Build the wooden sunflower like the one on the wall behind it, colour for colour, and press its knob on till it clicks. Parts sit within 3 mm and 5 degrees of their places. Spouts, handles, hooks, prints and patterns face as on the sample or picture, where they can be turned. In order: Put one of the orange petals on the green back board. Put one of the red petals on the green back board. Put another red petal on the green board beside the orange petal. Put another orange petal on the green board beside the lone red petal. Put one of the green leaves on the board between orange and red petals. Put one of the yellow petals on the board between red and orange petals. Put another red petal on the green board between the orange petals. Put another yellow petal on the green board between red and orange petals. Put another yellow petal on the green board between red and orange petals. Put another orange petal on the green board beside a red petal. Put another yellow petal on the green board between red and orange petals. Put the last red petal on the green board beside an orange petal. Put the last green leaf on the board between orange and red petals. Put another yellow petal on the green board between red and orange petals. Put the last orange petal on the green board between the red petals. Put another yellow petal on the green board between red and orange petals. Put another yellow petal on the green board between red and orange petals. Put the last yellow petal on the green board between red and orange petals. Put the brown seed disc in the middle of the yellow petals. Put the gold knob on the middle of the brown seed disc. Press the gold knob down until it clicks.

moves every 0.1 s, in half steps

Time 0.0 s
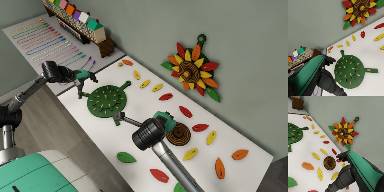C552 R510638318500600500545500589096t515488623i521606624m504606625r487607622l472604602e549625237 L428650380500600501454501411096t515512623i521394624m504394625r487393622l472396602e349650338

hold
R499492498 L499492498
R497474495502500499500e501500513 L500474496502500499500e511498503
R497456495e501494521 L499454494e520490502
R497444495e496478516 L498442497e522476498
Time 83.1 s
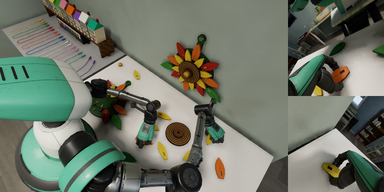C552 R591708346501600501580500440033t514520625i524568625m506569625r490541566l478539560e534657283 L496708339501600499538500593041t514485625i524429626m506429626r490460566l479461560e435670396

R502508496t501502500m501500500 L502510499t501498500i500501500m500501500
R502506496t501506499i499499500m500498499r500500499l500500499 L502508499t501494499i499503499m500503499l500500499
R502496496t501510497i499496499m500496498r500500497l501500497 L502498499t501490498i499505499m500505498r500500497l501500498
R502482499t501513497i499495499m500495498 L501482502t501487498i499506499m500506498l501499497
R499456503499496498500m500495498r500500497l501501497 L501456502498496501500t501487498r500500497
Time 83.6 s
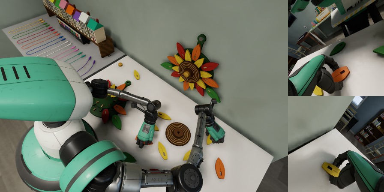C552 R592707345501600501580500440032t515522624i524568625m506568625r490541564l479539557e535656282 L497707339500600499538500592039t515484625i524430626m506430625r490460564l479461558e435669396

R492438502499492498500t500512498i499493498m500493498r500500497l501500497 L496438505500490500500t500487498i500507498m500507498r500500497l501500497
R473436509500482500500r500500497l500500498 L488436514500478500500r500500497l500500498
R455448518500472500500r500500497l500500498 L480446528500468500500r500500497l500500498e464490542
R435468527500468500500 L473464544498464501500i499506499r500500497l500500498e446498550
R420482533498468501500r500501497l500501498 L467478554498462501500
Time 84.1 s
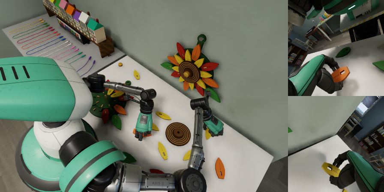C552 R583693349502600501590499456031t515521624i523567625m507568625r490540560l479540554e536652277 L493693344501600499518500598038t514484624i524431625m506431625r490460559l479460554e429667405

R412494536498468501500 L462488557498462501500r500499498l500499498
R412498536500466500500e500500493 L463492559500462500500
R413500533501466502500i500495499r499501498l500501498 L463494559501462502500
R413498533501468502500 L463494559501462502500r499499499l500499499
R412500536499468503500 L462494557500462500500
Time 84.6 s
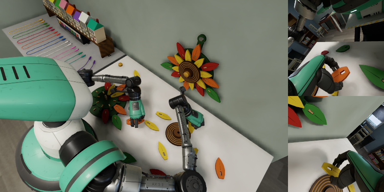C552 R560693358501600501599499484031t515521624i524567625m507568625r490542557l478541551e535654276 L483691360501600499483501599038t514484624i524431625m506431625r490459557l479459552e409669416

R410500537498468501500 L465496558500462500500
R412500536500466500500 L463496559501462502500t501487498r500499499l500499499
R412500536501466502500e498504520 L463494559501462502500
R411500534501468502500e498504524 L465494558500462500500
R411498534501468502500e497506530 L465494558500462500500
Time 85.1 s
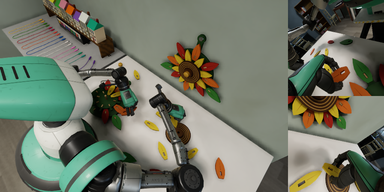C552 R537693367501600501599499514031t515521624i524566625m507568625r490542556l478541551e535656282 L474689376501600500450501587038t514484624i524431625m506430625r490458556l478458551e388667421

R412500536500468500500e494510534 L463496559500462500500
R413500538500466500500e492510537 L463494559500462500500
R412500536500466500500e491510540 L463494559500462500500
R413500533501468502500e490508543 L463494559501462502500
R413498533501468502500 L463496559501462502500
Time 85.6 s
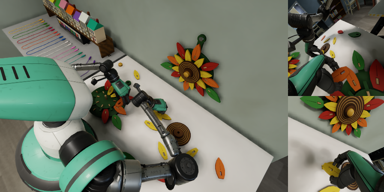C552 R516693376501600501592498540031t515521624i524566625m507568625r490542556l478541551e533658292 L466688390501600500426501567038t514484624i524431625m506430625r490458556l478458551e367660421

R412498536498468501500 L465494558500462500500
R412500536500466500500 L465494558500462500500
R412500536501466502500 L464494561500462500500
R413500533501468502500e478502550 L463494559500462500500
R411498534500468500500e477498551 L463494559500460500500
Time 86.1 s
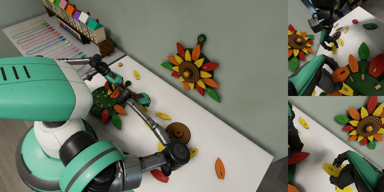C552 R491693386500600501574499567031t515521624i524566625m507568625r490542556l478541551e528660305 L455687407501600500406501534038t514484624i524431625m506430625r490458556l478458551e349648418

R412498536500468500500e473500553 L463494559500460500500
R412500536501468502500e471502550 L461496560501462502500
R413504533501466502500e470504548 L463496559501462502500
R415504534501466502500e467502547 L465494558500462500500
R419514532500468500500e468504540 L467494554500462500500
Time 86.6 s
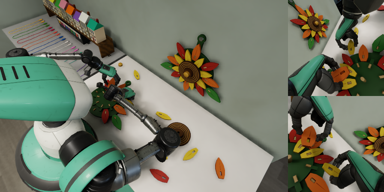C552 R468694395500600501551500586031t515521624i524566625m507568625r490542556l478541551e520660319 L446686422501600500400501500038t514484624i524431625m506430625r490458556l478458551e338632411

R428520528500468500500e472506531 L469494549502462499500
R445522521501472502500e482506517 L476496538502466499500
R463520512501476502500 L484498524500472500500
R482512506503486501500 L493498511500482500500
R494506501501494502500
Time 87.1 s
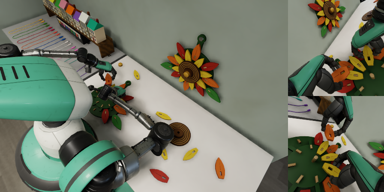C552 R455699400500600501530499595031t515521624i524566625m507568625r490542556l478541551e515661324 L441685431501600500404501473038t514484624i524431625m506430625r490458556l478458551e335624407

L500500500
R500500500500500500500
hold
hold
hold
R498500501501502497500
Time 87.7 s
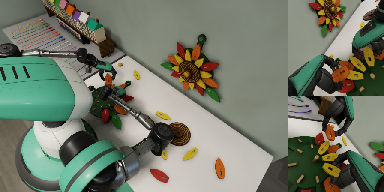C552 R455699401499600501530499595031t515521624i524566625m507568625r490542556l478541551e515662324 L441685431501600501404501472038t514484624i524431625m506430625r490458556l478458551e335624407

R498502504
R496504505500504496500
R497506502
R496506500
R497508499
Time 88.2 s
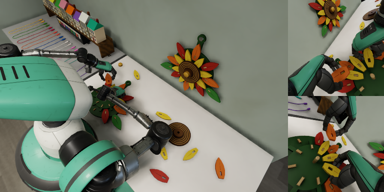C552 R455700401502600501532499595031t515521624i524566625m507568625r490542556l478541551e513662325 L441685431501600501404501472038t514484624i524431625m506430625r490458556l478458551e335624407

R500508500
R502508499
R500506500
hold
hold
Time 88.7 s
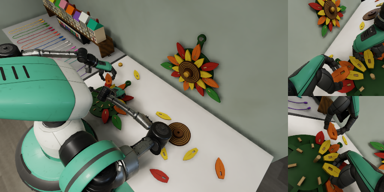C552 R454702401502600501532499595031t515521624i524566625m507568625r490542556l478541551e513663325 L441685431501600501404501472038t514484624i524431625m506430625r490458556l478458551e335624407

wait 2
R500502500t500506499i500498500m499497499
R500506500t500501500i500499500m500499500
Rt500499500i500501500m500501500
R502500499t500498500i500502500m500502500
R502488499t500498500i500503500m500503500
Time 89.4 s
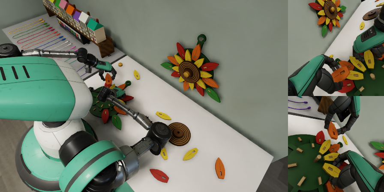C552 R455703401502600501532499595034t515519624i524568625m507569625r490542556l478541551e513663325 L441685431501600501404501472038t514484624i524431625m506430625r490458556l478458551e335624407

R500476500t500498500i500503500m500503500
R502466499t500496500i500508500m500507500r500499504l500500502
R509462499500502500500t500498500l500499503
R532468502500504500500m500504500r501497504l501498506
R556480504500504500500r500499505
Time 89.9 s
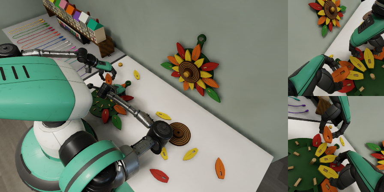C552 R457695401502600501533499594045t514516624i524576625m506577625r490540560l478540554e515660325 L441685431501600501404501472038t514484624i524431625m506430625r490458556l478458551e335624407

R585490506500506500500l500500503e542484461
R603496504r500501503l500500502
R612498505500506500500r500500502l500500502
R614500504501506502500r500500502 Lt502487498i499507498r500499500
R613500507501506502500
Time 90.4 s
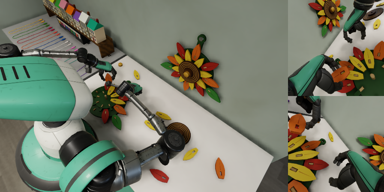C552 R483694403501600501538499593046t514516624i524577625m507577625r490540565l478539559e525658312 L441685431501600501404501472038t514484624i524431625m506431625r490458556l478458551e335624407

R613500507500506500500
R613498507500506500500e524482458
R614500504500504500500
R614498504500504500500
R611502504500506500500
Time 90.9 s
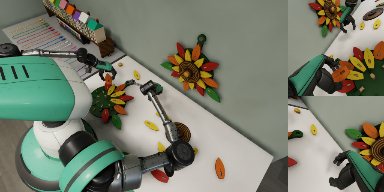C552 R513694404501600501542499591046t514516624i524577625m507577625r490540566l478540559e531654301 L441685431501600501404501472038t515484624i524431625m506431625r490457556l478458551e335624407

R604502506501506502500
R594502505500506500500
R569504503500506500500
R548502502
R526502501
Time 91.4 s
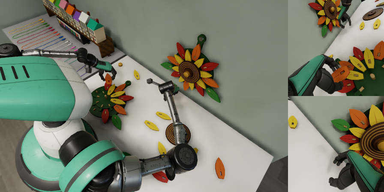C552 R534695405500600501546500589046t514516624i524577625m507577625r490540566l478540559e532653298 L441685431501600501404501472038t515484624i524431625m506431625r490457556l478458551e335624407

hold
hold
hold
hold
R500500500 Lt500486498i499506499
hold
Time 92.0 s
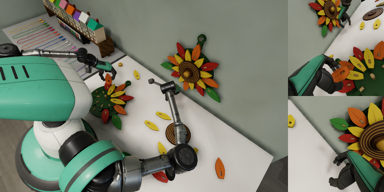C552 R535695406500600501546499589046t514516624i524577625m507577625r490540566l478540559e532653298 L441685431501600501404501472038t515484624i524431625m506431625r490457556l478458551e335624407

hold
hold
B496499500
B485500500
B470501500
B455502500
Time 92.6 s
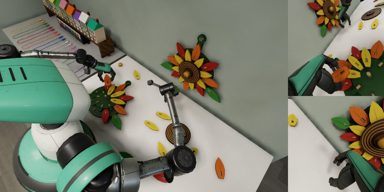C552 R532696402499600500546500589046t514516624i524577625m507577625r490540566l478540559e528653294 L438686428501600500404501472038t515484624i524431625m506431625r490457556l478458551e331624403

B445502500
B440502500
B443502500
B450501500
B462501500
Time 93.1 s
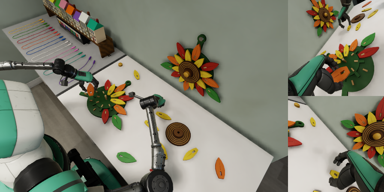C552 R510694381500600501546499589046t514516624i524577625m507577625r490540566l478540559e508653274 L415685407502600501404502472038t515484624i524431625m506431625r490457556l478458551e310624383

B477501500
hold
hold
hold
hold
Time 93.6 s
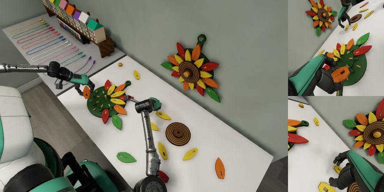C552 R507695378500600501546500589046t514516624i524577625m507577625r490540566l478540559e503653271 L412685404501600500404501472038t515484624i524431625m506431625r490457556l478458551e306624380

hold
hold
hold
hold
hold
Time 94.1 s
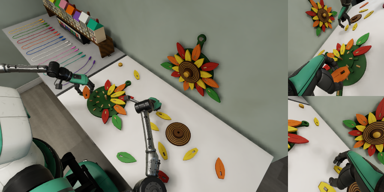C552 R506695378500600501546499589046t514516624i524577625m507577625r490540566l478540559e503653271 L412685403501600501404501472038t515484624i524431625m506431625r490457556l478458551e305624379

hold
R504500500 L499506503500492500500
R514504501 L502516511500482500500
R538506501 L504536526500474500500
R559508502 L506548541498466501500
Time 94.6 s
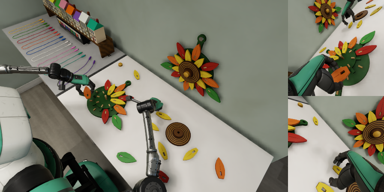C552 R510695378500600501546499589046t514516624i524577625m507577625r490540566l478540559e503653271 L412689406501600501408502462038t515484624i524431625m506431625r490457556l478458551e306626381

R572508504 L507546554498462501500
R572508504 L507534563500462500500
R558506500 L506522561500462500500
R539506500 L507514554500462500500
R521504499 L506510541500464500500
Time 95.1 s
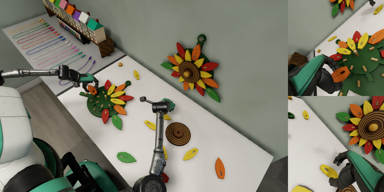C552 R526697378500600501546499589046t514516624i524577625m507577625r490540566l478540559e503653272 L414697421502600499426500433038t515484624i524431625m506431625r490457556l478458551e312638385

R507502500 L503508528501470502500
L502504515501482502500
L501502506
L500500500502498499500
Lt499487498
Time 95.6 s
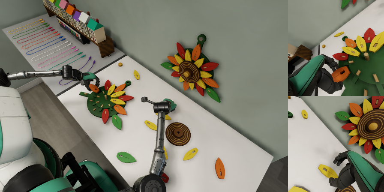C552 R527698379500600501546499589046t514516624i524577625m507577625r490540566l478540559e503653272 L415699425502600499437501422038t515484624i524431625m506431625r490457556l478458551e314643387

L499500498500500500500
hold
hold
L500498500
Lt502487498
hold
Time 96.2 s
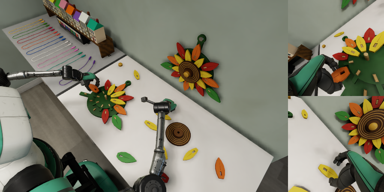C552 R527698379500600501546499589046t514516624i524577625m507577625r490540566l478540559e503653272 L414699425502600499437500422038t513484624i524431625m506431625r490457556l478458551e314643387

hold
hold
hold
R498500501
hold
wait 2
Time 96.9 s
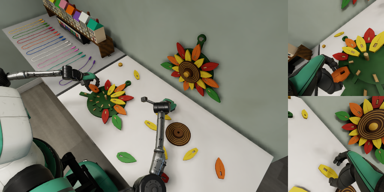C552 R526698379500600501546499589046t514516624i524577625m507577625r490540566l478540559e503653272 L414699425502600499437500422038t514484624i524431625m506431625r490457556l478458551e314643387

R500504500500502500500 L501504502
R499510503 L499508503503498501500
R499520503 L499514503
R499526503 L499518503
R500532500 L501518502
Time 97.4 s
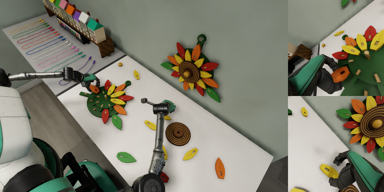C552 R526703379500600501547499588046t514516624i524577625m507577625r490540566l478540559e502655273 L414702426501600500438501422038t514484624i524431625m506431625r490457556l478458551e315644387

R500532500 L500514500
R500528500 L500510500
R498522501 L500508500
R500512500 L500506500
R499508498
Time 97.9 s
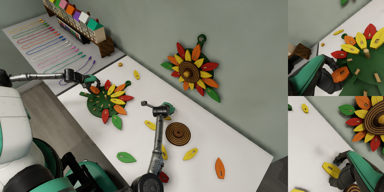C552 R526708380500600501547499588046t514516624i524577625m506577625r490540566l478540559e501657273 L415704426501600500438501422038t514484624i524431625m506431625r490457556l478458551e315645387

Rt501501500
hold
R502506499
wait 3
Rt502501500
Rm499500500
L498500501
hold
hold
